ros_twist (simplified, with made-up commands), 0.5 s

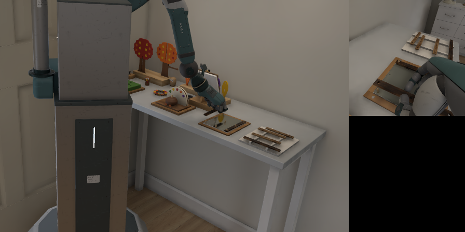R -10 -527 47, 42 -32 -85, -77 -61 -16, 2, tips 18 33 107, 18 58 108, 6 43 68. Base. Camera -1500 140 681, 88 -28 -39, -27 -96 9

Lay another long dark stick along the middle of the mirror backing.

twist: {linear: {x: -0.069, y: -0.070, z: -0.040}, angular: {x: -0.02, y: 0.04, z: -0.04}}
gripper: {position: 0.000}
thumb: {thumb_x: 0.000, thumb_y: 0.000, thumb_z: 0.000}
index: {index_x: 0.000, index_y: 0.000, index_z: 0.000}
middle: {middle_x: 0.000, middle_y: 0.000, middle_z: 0.000}
cmd_vel: {linear: {x: 0.000, y: 0.000}, angular: {z: 0.000}}
